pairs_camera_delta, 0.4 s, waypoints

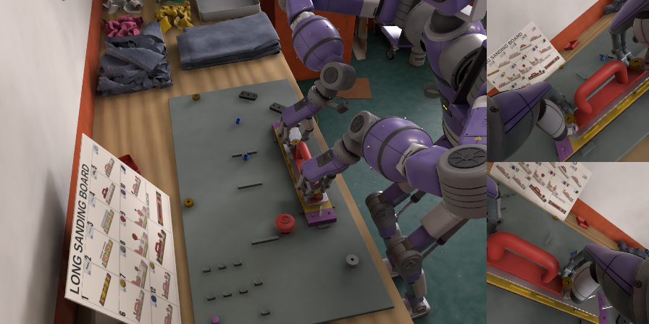R 146 -54 1261, 7 72 69, -100 8 1, 16, tips 11 30 124, 25 59 125, 7 63 125, -10 42 57. L 180 70 1131, 7 72 69, 100 -8 -1, 16, tips 19 -31 124, 23 -63 125, 6 -61 124, -10 -41 57. Base. Camera 915, -7 -71 -70

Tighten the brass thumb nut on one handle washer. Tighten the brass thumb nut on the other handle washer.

R: position x=+0 y=-1 z=+1 rotation rx=+0.8 ry=+4.1 rz=+4.2 grip=-16 thumb thumb_x=+11 thumb_y=+27 thumb_z=-10 index index_x=-3 index_y=-11 index_z=-4 middle middle_x=-1 middle_y=-15 middle_z=-7 ring ring_x=+0 ring_y=+1 ring_z=-1 | L: position x=+0 y=-1 z=-1 rotation rx=+0.4 ry=+4.2 rz=+4.0 grip=-15 thumb thumb_x=-6 thumb_y=-25 thumb_z=-10 index index_x=-2 index_y=+16 index_z=-5 middle middle_x=+0 middle_y=+10 middle_z=-5 ring ring_x=+0 ring_y=-2 ring_z=-2 | base forward=+0 left=+0 turn_left=+0.0
